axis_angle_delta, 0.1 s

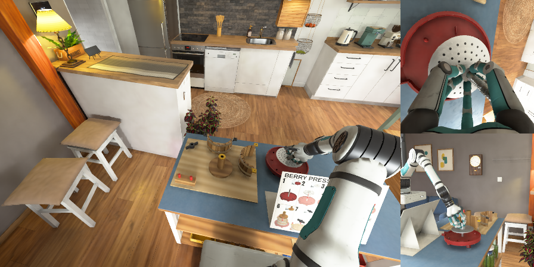R 722 -227 120, 46 13 -88, 57 -80 18, 24, tips 0 -19 147, 20 -6 147, 12 17 148, -12 16 147, -17 -6 146. Base. Camera 25 200 877, 71 13 -69, 18 -98 0

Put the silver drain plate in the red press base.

position: 0.0 0.0 -3.2; rotation: -0.44 -0.87 -0.23 0.2; gripper: 0.9; thumb: 0.1 1.3 -0.6; index: -2.0 0.4 -1.2; middle: -1.6 -1.7 -1.4; ring: 1.6 -1.3 -1.1; little: 1.2 0.3 -0.6
base: 0.0 0.0 0.0
